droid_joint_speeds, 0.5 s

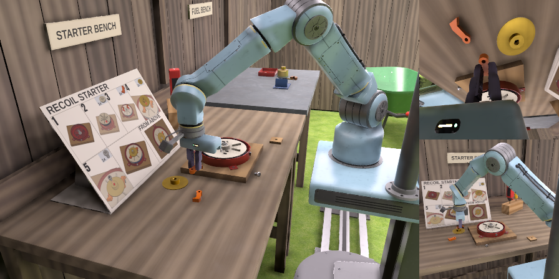R joints -59 42 -29 92 8 61 103, 483 365 918, 0 1 -100, 99 -14 0, 10. Torso joints 489. Base. Camera 143 1108 1351, 33 -85 -41, -94 -35 -3

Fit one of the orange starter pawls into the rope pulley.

[0.52, -0.44, 0.39, 0.53, -0.32, -0.28, -1.55, 1.00, 0.000, 0.000, 0.000, 0.000]
